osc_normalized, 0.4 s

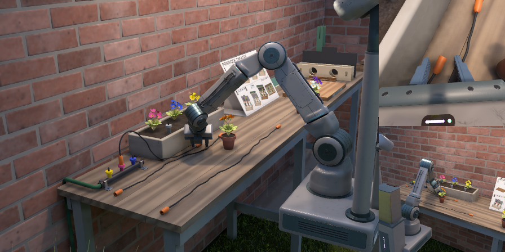R 603 -4 16, 29 -58 -76, -89 -45 0, 45. Base. Camera -314 1516 681, 51 -80 -31, -85 -53 -4

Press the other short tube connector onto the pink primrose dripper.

[-0.001, 0.003, 0.000, 0.001, 0.001, -0.006, 1.00, 0.000, 0.000, 0.000]
